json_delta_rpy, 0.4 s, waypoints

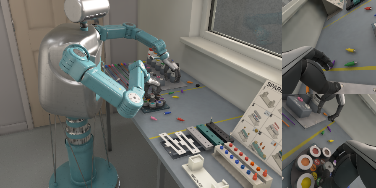R 438 2 49, 0 0 -100, 91 42 0, 11, tips 18 28 107, 17 64 108, 6 45 63. L 561 197 73, 0 0 -100, -86 50 0, 44, tips 15 -17 124, 24 -76 126, 7 -76 126. Base. Camera 362 -1306 725, 1 89 -45, 100 0 1

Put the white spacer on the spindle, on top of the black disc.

{"right": {"position": {"x": 0.1, "y": 0.0, "z": -6.5}, "grip": 0.00, "thumb": {"thumb_x": -0.1, "thumb_y": 3.8, "thumb_z": -2.0}, "index": {"index_x": 1.0, "index_y": -7.0, "index_z": -3.1}, "middle": {"middle_x": 0.0, "middle_y": 0.0, "middle_z": -0.1}}, "left": {"position": {"x": -0.3, "y": -0.1, "z": -0.2}, "thumb": {"thumb_x": -0.7, "thumb_y": 0.0, "thumb_z": -0.1}, "index": {"index_x": 0.1, "index_y": -0.5, "index_z": 0.1}, "middle": {"middle_x": 0.0, "middle_y": -0.2, "middle_z": 0.1}}, "base": {"forward": 0.2, "left": -0.1, "turn_left": 0.0}}
